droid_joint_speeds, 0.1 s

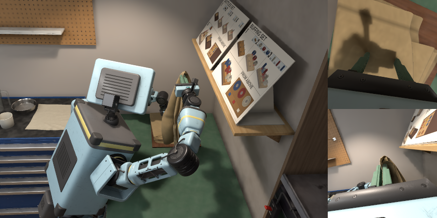R joints 167 40 -109 102 -129 -15 78, 506 -5 567, 29 94 17, 95 -30 0, 5. L joints 109 49 -81 89 76 -76 24, 621 295 53, 28 -7 -96, -28 -96 -1, 70. Torso joints 376. Base. Camera -190 -1099 1241, 40 73 -56, 89 -45 4

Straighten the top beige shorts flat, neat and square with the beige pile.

[0.00, 0.01, 0.00, 0.00, 0.00, 0.00, 0.00, 1.00, 0.01, -0.10, 0.00, -0.05, -0.02, -0.03, 0.05, 0.36, 0.000, 0.000, 0.000, 0.00]
